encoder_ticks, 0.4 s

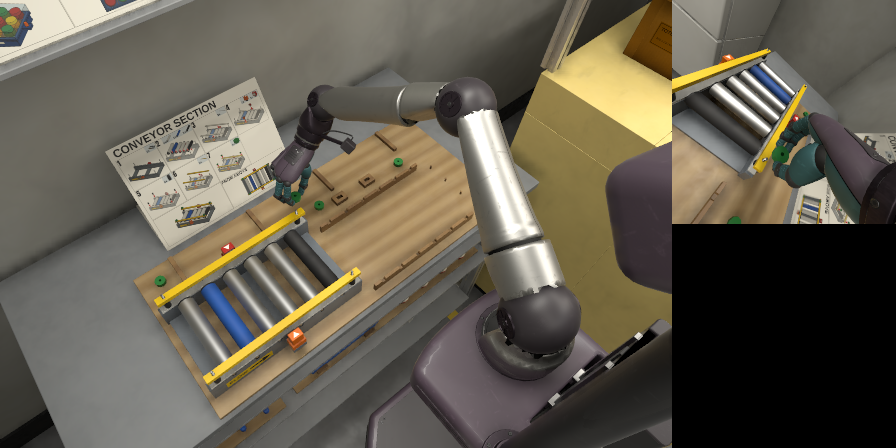R joints 22 70 37 59 4 65 -104, 638 68 186, 0 4 -100, -13 99 4, 20, tips 15 30 124, 24 65 125, 6 64 125, -10 43 56, -22 41 51. Torso joints 878. Base. Camera 8 420 1130, 44 -33 -83, -61 -79 -1
2301,2844,2473,2720,2092,2788,864,20,15,30,124,24,65,125,6,64,125,-10,43,56,-22,41,51,878,0,0,2048

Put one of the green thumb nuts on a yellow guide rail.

2285,2874,2470,2692,2078,2806,839,5,17,42,121,22,58,123,6,60,123,-10,43,56,-21,41,51,878,0,0,2048
